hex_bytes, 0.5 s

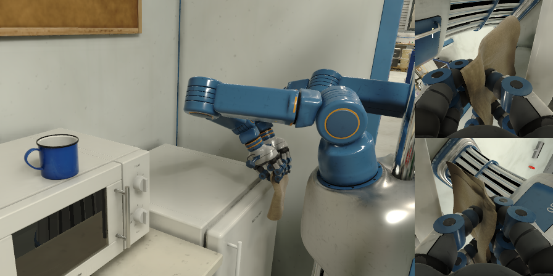R 290 504 1239, 44 81 -38, 76 -56 -33, 1, tips 0 -12 118, 16 13 121, -15 11 121. L 249 505 1167, 55 81 -18, -68 57 47, 0, tips 0 8 116, 15 -16 118, -15 -14 118. Camera 1426, 1 31 95, 100 -5 0

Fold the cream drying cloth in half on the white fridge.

80A7D283E7F57F9800FFF80080080080080080080080080080582583C80F7FC805FF7800800800800800800800800800
